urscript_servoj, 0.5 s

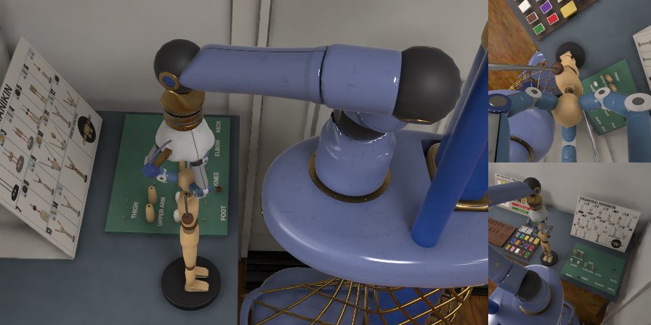R joints -96 43 -101 122 43 74 38, 368 121 335, -2 0 -100, 48 -88 -1, 28, tips 0 -24 132, 19 9 132, -18 10 132. Torso joints 590. Base. Camera 315 808 1160, -4 -66 -75, -100 1 5
servoj([-1.6815, 0.7424, -1.7591, 2.1296, 0.7526, 1.2998, 0.6646])
rq_move(205)
set_thumb([0.000, -0.024, 0.132])
set_index([0.019, 0.009, 0.132])
set_middle([-0.018, 0.010, 0.132])
set_torso([0.590])
set_base([0.000, 0.000, 0.0000])

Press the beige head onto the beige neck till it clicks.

servoj([-1.6752, 0.7445, -1.7450, 2.1381, 0.7624, 1.2853, 0.6599])
rq_move(232)
set_thumb([0.000, -0.018, 0.129])
set_index([0.010, 0.003, 0.127])
set_middle([-0.009, 0.004, 0.127])
